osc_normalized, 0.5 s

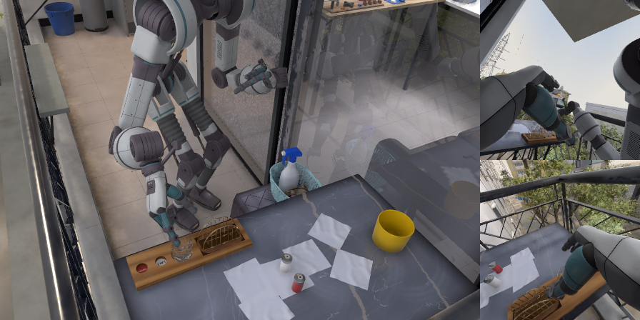R 563 -637 880, 60 23 -77, 34 -94 -2, 70, tips 22 -2 153, 22 123 154, 8 54 93. L 346 -58 1003, -31 -94 -16, -59 32 -75, 119, tips 21 14 152, 30 -130 154, 6 -130 154. Base. Camera 1095 -1163 1767, -42 63 -65, 80 59 5

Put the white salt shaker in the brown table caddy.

[0.735, 0.400, -0.021, -0.061, 0.100, 0.162, 0.10, 0.001, 0.057, 0.003, 0.001, -0.064, 0.005, 0.000, 0.000, -0.006, 0.000, 0.000, 0.000, 0.000, 0.000, 0.000, -1.00, 0.000, 0.000, 0.000, 0.000, 0.000, 0.000, 0.000, 0.000, 0.000, 0.000, 0.000, 0.000]
